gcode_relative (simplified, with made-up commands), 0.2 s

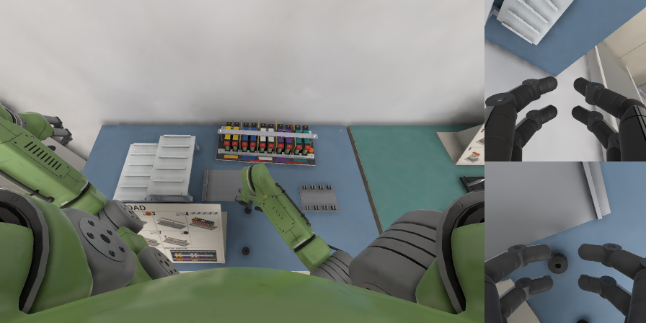R 317 -42 52, 0 -1 -100, -34 -94 1, 25, tips 19 -21 131, 18 20 130, -18 21 130, -18 -21 130. L 399 520 384, 38 32 -87, -65 76 0, 17, tips 18 16 146, 18 -17 147, -18 -17 146, -18 16 146. Base. Head 0 62. Camera 96 1 825, 47 0 -88, 0 -100 0

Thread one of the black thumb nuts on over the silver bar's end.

T1 G91 G1 X-15.2 Y15.8 Z-8.1 A0.1 B-0.1 C9.5 S24.8
T2 G91 G1 X-0.4 Y0.1 Z0.1 A0.0 B0.0 C0.0 S17.0
